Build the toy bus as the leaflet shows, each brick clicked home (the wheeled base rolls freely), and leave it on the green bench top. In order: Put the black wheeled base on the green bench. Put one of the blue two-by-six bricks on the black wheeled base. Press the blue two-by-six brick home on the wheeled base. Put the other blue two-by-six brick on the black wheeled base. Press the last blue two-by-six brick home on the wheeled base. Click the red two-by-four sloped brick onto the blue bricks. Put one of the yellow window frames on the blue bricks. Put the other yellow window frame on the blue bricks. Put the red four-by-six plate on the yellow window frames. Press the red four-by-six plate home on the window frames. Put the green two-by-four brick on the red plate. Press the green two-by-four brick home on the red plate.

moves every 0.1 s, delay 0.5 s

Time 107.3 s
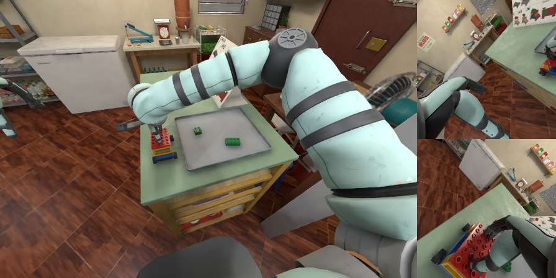C548 R458592337502600494469507595050t512508605i518570605m504570605e536520316 L404550308500600500528500404081t513510603i518411604m503411605e370535230 E483541

Rt501498500i500504501m500504503
hold
Rm499504503
Rt501497500
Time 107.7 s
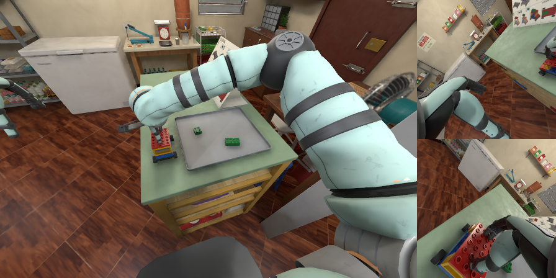C548 R458592338501600495469505595050t512508604i518570605m504570604e535521318 L404550309500600500528500404081t513510603i518411604m503411605e370535232 E483541

hold
R503515498498500500500t501496500i500504500
R503516498499500501500e498504501
R503516498499500501500t501495500m500504503e498505501
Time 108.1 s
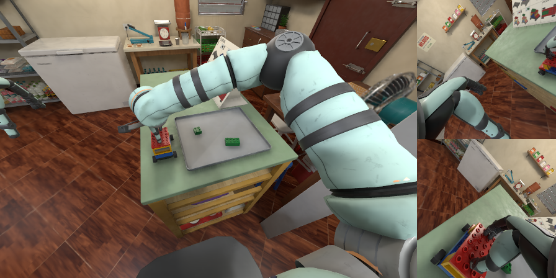C548 R458592339501600496469504595050t512509604i518571605m504571604e535521318 L404550309500600500528500404081t513510603i518411604m503411605e370536232 E483541

R503515498499500501500
Rt502495500m500505502
R502515499498501499500t502495500m500505502
hold
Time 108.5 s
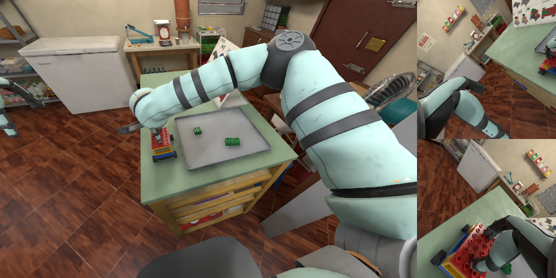C548 R458593338500600499468501595050t512509604i517571605m503571605e535521318 L404550309500600500528500404081t513510603i518411604m503411605e370535232 E483541

Rt502494500
Rm499505502
R502511499t502494501m499506502
R502508499
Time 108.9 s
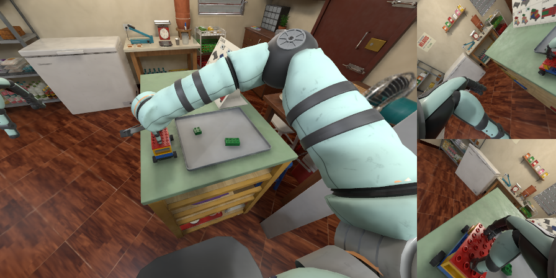C548 R458593338498600501469498595050t512508604i518572605m504571605e535520318 L404550309500600500528500404081t513510603i518411604m503411605e370536232 E483541

R502504500t503493501
R502502500
R502500499
R502499498t501498500i500499500m499500500
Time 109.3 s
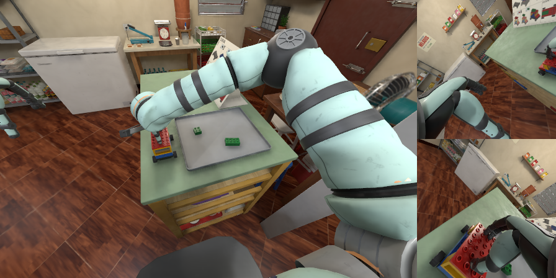C548 R458593338498600501469498595051t512508604i518572605m504571605e535520317 L404550309500600500528500404081t513510603i518411604m503411605e370536232 E483541

Rt501503499i500496500m500497499
Rt501504499
Ri500497500
Rt500497500i500502500m500502500
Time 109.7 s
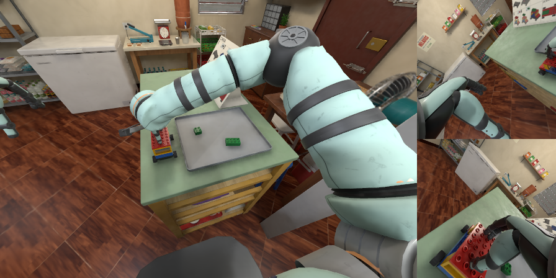C548 R458592337498600500469499595051t512508605i518573605m503572606e536519316 L404550309500600500528500404081t513510603i518411604m503411605e370535230 E483541

Rt500496500m500503500
R502499499t500496500i500503500
R502495499t500493500i500508500m500509500
R504491500500499500500t500487500i500515499m500515500
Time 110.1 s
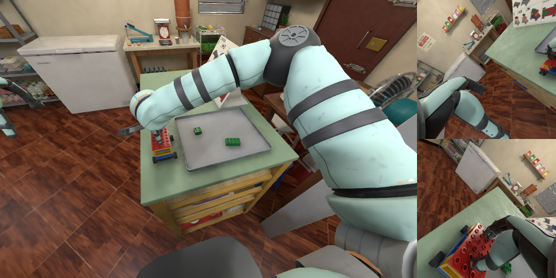C548 R459592337499600500469500595047t513510605i518570605m503570605e536519316 L404550308500600500528500404081t513510603i518411604m503411605e370535230 E483541

R511487501500494500500t500488500i500512500
R521486503500490500500i500506500m500506500
R534494506500484500500t500498500i500499500m500501500
R544504508500479500500i500498500m500499500
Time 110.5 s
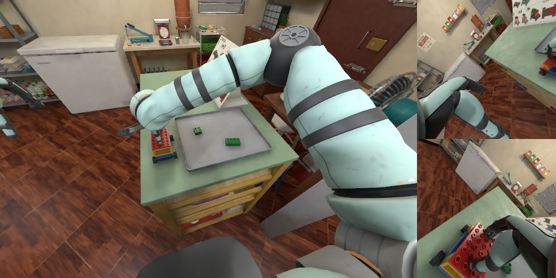C548 R459592337499600499469500595053t513507605i518572606m503572605e536519316 L404550308500600500528500404081t513510603i518411604m503411605e370535230 E483541

R550509509500476500500
R553511509500474500500
R553511509500474499500
R553511509500474499500
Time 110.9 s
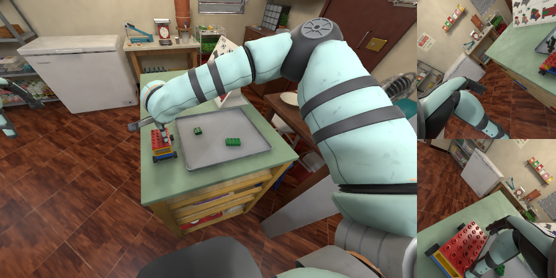C548 R465587338499600499459500591079t513494605i518586605m503585605e544517317 L404550308500600500528500404081t513510603i518411604m503411605e371535230 E483541

R552512509499473499500
R552512509499473500500
R553512510500474500500
R552511510500475500500
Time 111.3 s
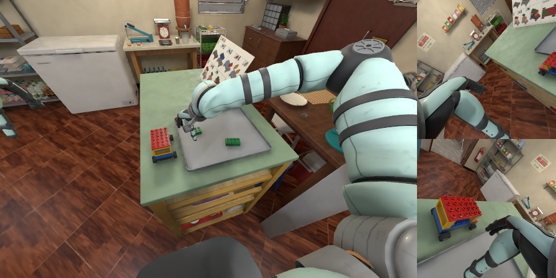C548 R486592342499600500428500569077t513494605i518584605m503585605e571523318 L404550308500600500528500404081t513510603i518411604m503411605e370535230 E483541

R547510509499477500500
R541509507499479500500
R529506505500484500500
R518503502500490500500
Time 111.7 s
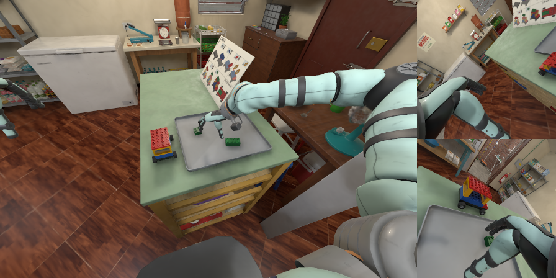C548 R509597346500600500407500535077t513494605i518584605m503585605e593529311 L404550308500600500528500404081t513510603i518411604m503411605e370535230 E483541

R509501500
hold
R500498499500500500500
hold
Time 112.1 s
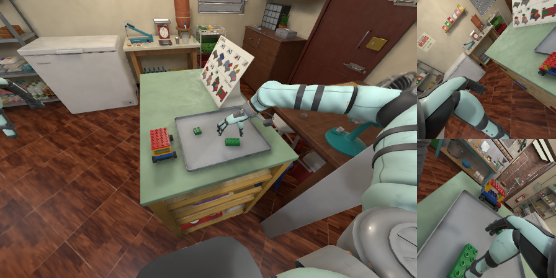C548 R528602350500600500400500503077t513494605i518584605m503585605e603537305 L404550308500600500528500404081t513510603i518411604m503411605e370535230 E483541

R500499500
R500503500e495499504
R500508499
R500513498
R500516499
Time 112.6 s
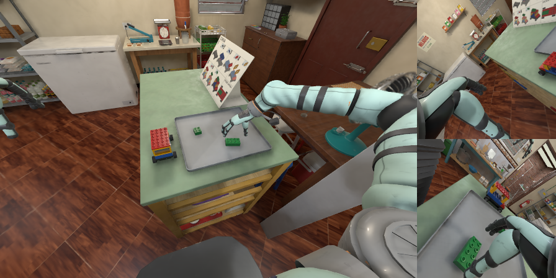C548 R532602351499600500400499497077t513494605i518584605m503585605e605539304 L404550308500600500528500404081t513510603i518411604m503411605e370535230 E483541

R500515500
R499514499
R500510499
R501505499
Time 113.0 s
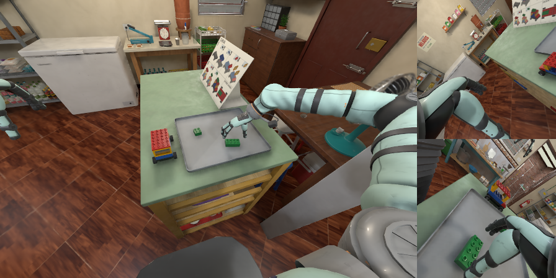C548 R531606351499600500400499497077t513494605i518584605m503585605e604540305 L404551309500600500528500404081t513510603i518411604m503411605e370535230 E483541

R500501499
hold
R500499499
Rt500504500i500495500m500495500
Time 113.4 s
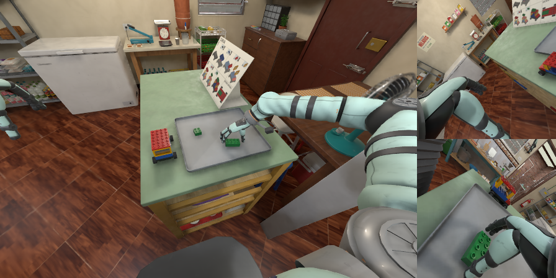C548 R531613351499600500400499497077t513494605i518584605m503585605e603543306 L404551309500600500528500404081t513510603i518411604m503411605e370535230 E483541

hold
R500499499i500495500m500495500
Rt500503500i500495500m500495500
Rt500503500i500495500m500495500
Rt500503500i500495500m500495500
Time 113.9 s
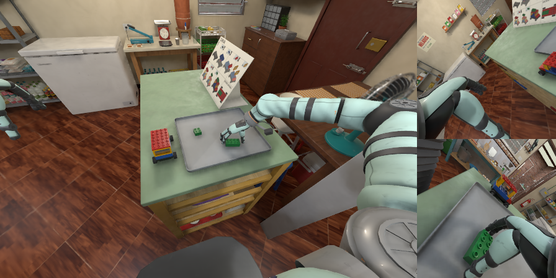C548 R531614351499600500400499497077t513494605i518584605m503584605e603544307 L404551309500600500528500404081t513510603i518411604m503411605e370535230 E483541

Rt500503500i500495500m500495500
Rt500498500i500501500m500495500
Rt500503500i500498500m500499500
Rt501520500i500489499m500495499
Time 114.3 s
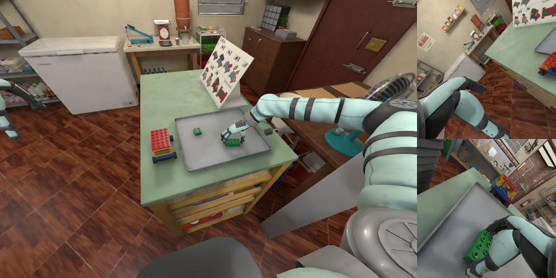C548 R531614351499600500400499497065t513499605i518576605m503578605e603545307 L404551309500600500528500404081t513510603i518411604m503411605e370535230 E483541

Rt502535497i500479498m500491499
Rt502539494i499476497m500488498
Rt502539493i499475496m500486498
hold
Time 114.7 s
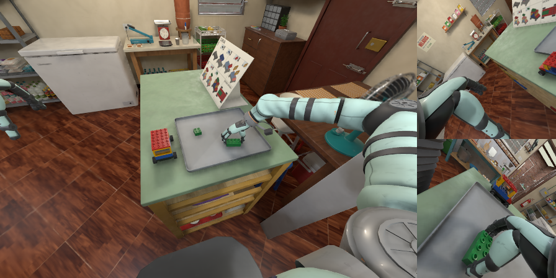C548 R531614351499600500400499497062t513499605i518574605m504573605e603545307 L404551309500600500528500404081t513510603i518411604m503411605e370535230 E483541

hold
R494496497500503500500i500474496
R486491496500507500500
R474485493500514500500
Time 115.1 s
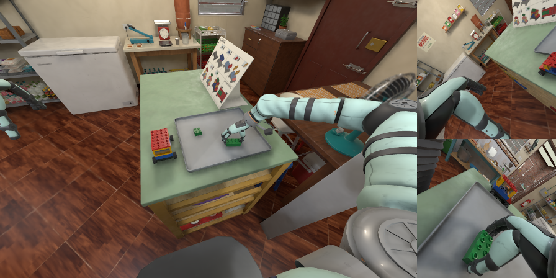C548 R531614351499600500400499497058t513503605i518573605m503573605e603545307 L404551309500600500528500404081t513510603i518411604m503411605e370535230 E483541

R463480490500520500500
R455475488500523500500e477469512
R450472486500525500500e468464513
R448471486500526500500
R448471486500527501500
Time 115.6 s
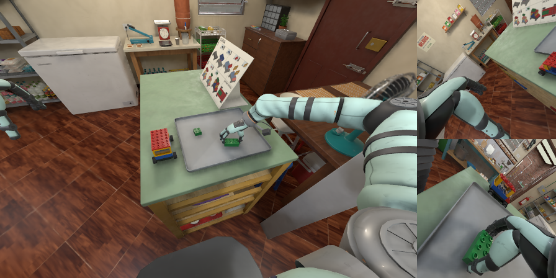C548 R528613351500600500400500502057t513503605i518572605m503573605e602543307 L404551309500600500528500404081t513510603i518411604m503411605e370535230 E483541

R450473486500527501500
R449472487500527501500
R449473487500527501500e441475505
R449474487500527501500
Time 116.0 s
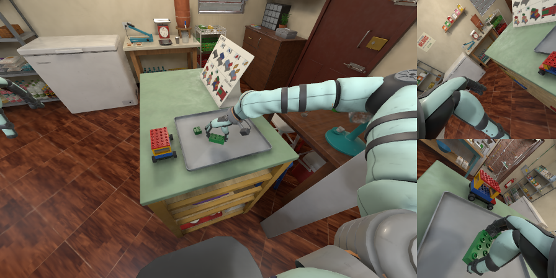C549 R510602346501600500406501535057t512503605i518572605m503573605e593530311 L404550308500600500528500404081t513510603i518411604m503411605e370535230 E483541

R452480487500526500500
R456488488500524500500
R467499490500518501500
R479508493500512501500
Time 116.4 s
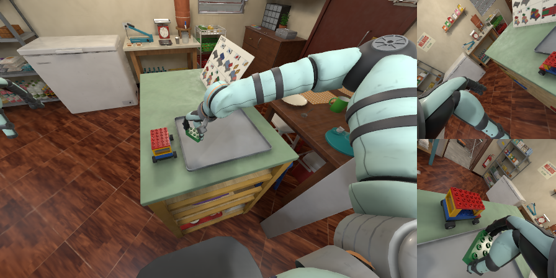C548 R487591340500600499427500569057t512503605i518572605m503573605e573520316 L404550308500600500528500404081t513510603i518411604m503411605e370535230 E483541

R491510497
R499508499500502500500
hold
hold
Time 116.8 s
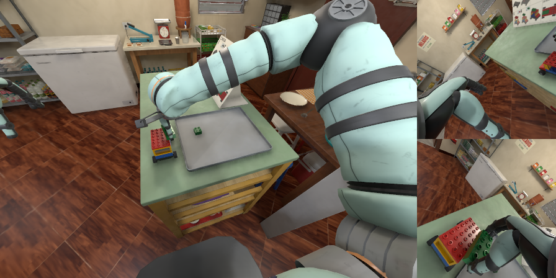C548 R466583335500600499459501591057t512503605i518572605m503573605e545510314 L404550308500600500528500404081t513510603i518411604m503411605e370535230 E483541

hold
R501500499t504538493
R501502500501500500500
R501504500501501500500
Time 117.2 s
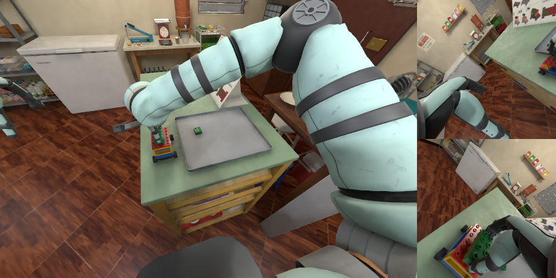C548 R460587334500600499470501595057t512503605i518572605m503573605e536511312 L404550308500600500528500404081t513510603i518411604m503411605e370535230 E483541

R501504500
R501504499
R502504499
R502504499
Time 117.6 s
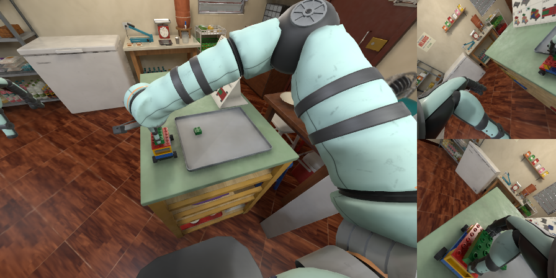C548 R459587334500600499470501595057t513503605i518572605m503573605e536512312 L404550308500600500528500404081t513510603i518411604m503411605e370535230 E483541

R502506499
R502508499
R502511500
R501513500
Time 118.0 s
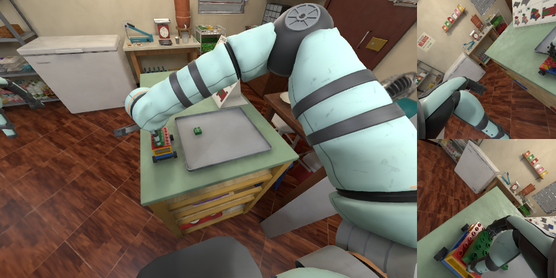C548 R459590334500600500470500596057t514503605i518572605m503573605e535513313 L404550308500600500528500404081t513510603i518411604m503411605e370535230 E483541

R501514500
R502514500499500499500
R502513501
R502512500
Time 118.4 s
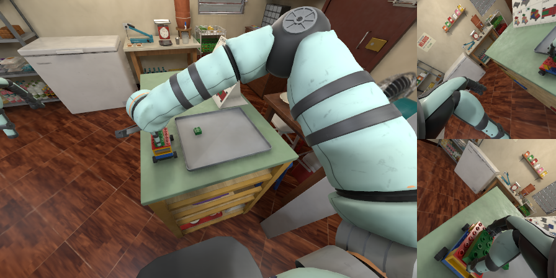C548 R459590334499600500470499596057t514503605i518572605m503573605e534514314 L404550308500600500528500404081t513510603i518411604m503411605e370535231 E483541

hold
hold
hold
hold
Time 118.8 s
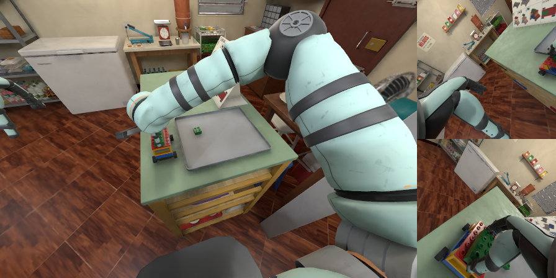C548 R459591335499600501470499595057t514502605i518572605m503572605e533515314 L404550309500600500528500404081t513510603i518411604m503411605e370535231 E483541

R502510500
R502508500
R502504500
R502500499
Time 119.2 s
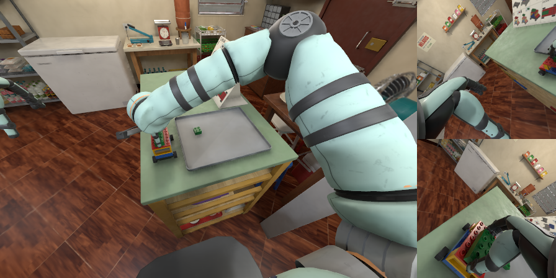C548 R459591335499600501470499595057t514502605i518572605m503572605e533515314 L404550309500600500528500404081t513510603i518411604m503411605e370535231 E483541

R501496499500500500500
R501493499
R502492498
R502493497
hold
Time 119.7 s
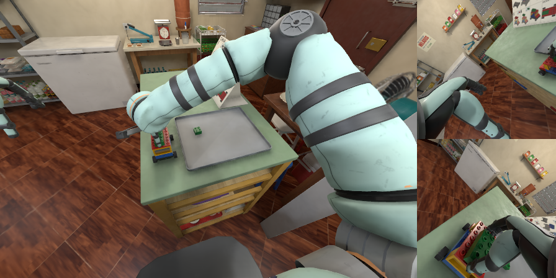C548 R459591335500600500470500595057t514502605i518572605m503572605e534514314 L404550309500600500528500404081t513510603i518411604m503411605e370535231 E483541

hold
R501499500
hold
hold
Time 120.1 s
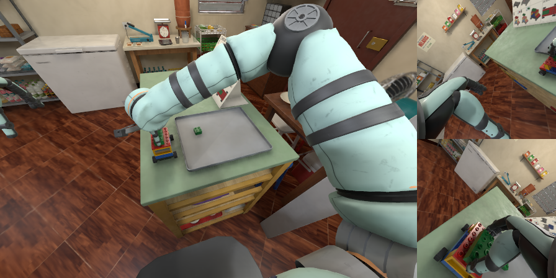C549 R459589334500600500470500595057t514502605i518572605m503572605e535513312 L404550308500600500528500404081t513510603i518411604m503411605e370535230 E483541

hold
R502500499500499501500
R502502500
R502503501500499501500
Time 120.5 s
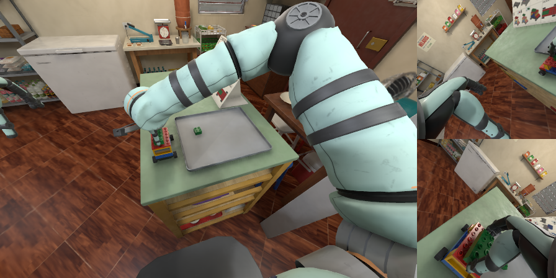C548 R459588334500600500470500595057t514502605i518572605m503572605e535512312 L404550308500600500528500404081t513510603i518411604m503411605e370535230 E483541

R502503500500499501500
R502503500
R502503500
R501504499
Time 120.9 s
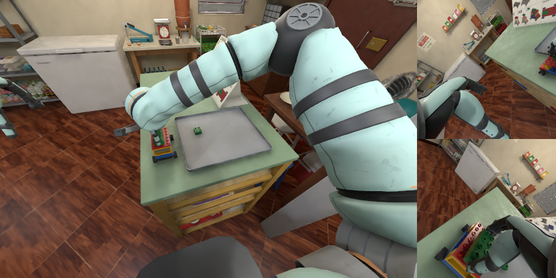C548 R459589334499600500469500595057t514502605i518572605m503572605e535512313 L404550308500600500528500404081t513510603i518411604m503411605e370535230 E483541

R501506499
R502508499
R501510499
R501511500
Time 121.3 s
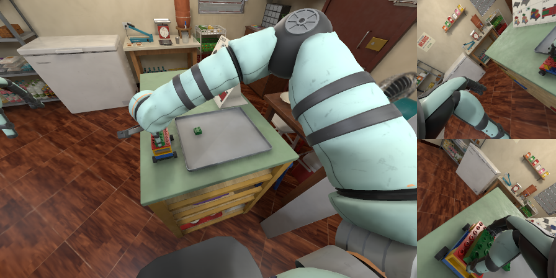C548 R460591334498600500469500595057t514502605i518572605m503572605e536514313 L404550308500600500528500404081t513510603i518411604m503411605e370535230 E483541

R502512500
R502513500
R502514499
hold
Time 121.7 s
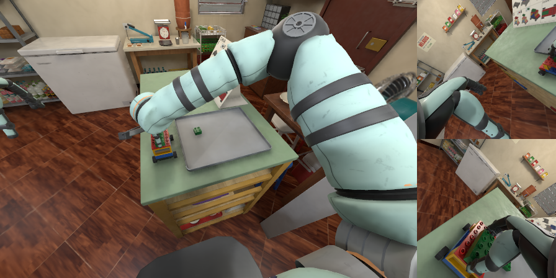C548 R459592334498600501469499595057t514502605i518572605m503572605e535515315 L404550308500600500528500404081t513510603i518411604m503411605e370535231 E483541

hold
hold
R502515500495500500500
R502516500494500501500
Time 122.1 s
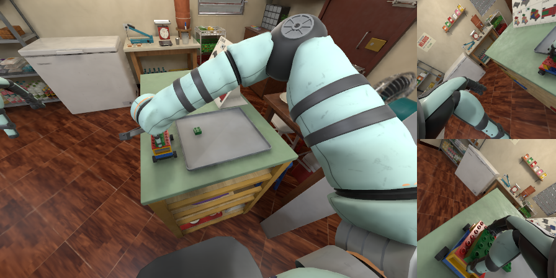C548 R459592335497600502469497595057t514502605i518572605m503572605e535516315 L404550309500600500528500404081t513510603i518411604m503411605e370535231 E483541

hold
R502516499495500498500
hold
hold
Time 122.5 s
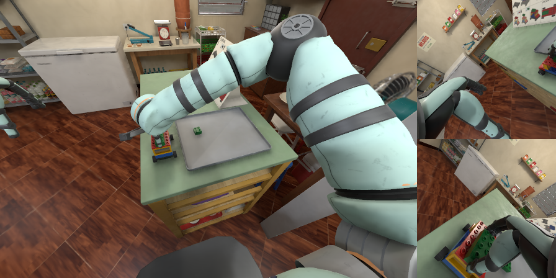C548 R459592335496600502469497595057t514502605i518572605m503572605e535516315 L404550309500600500528500404081t513510603i518411604m503411605e370535232 E483541

hold
R502518499494499499500
R502519499492499500500
hold
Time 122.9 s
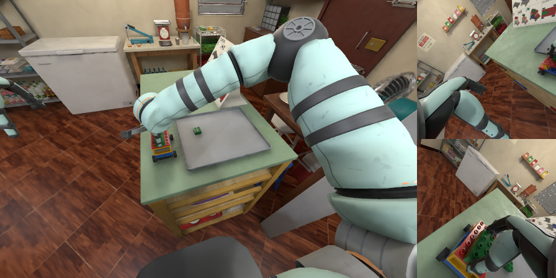C548 R459592336494600500469498595057t514502605i518572605m503572605e536516316 L404550309500600500528500404081t513510603i518411604m503411605e370536232 E483541

hold
R501520499494500498500
hold
R502519498
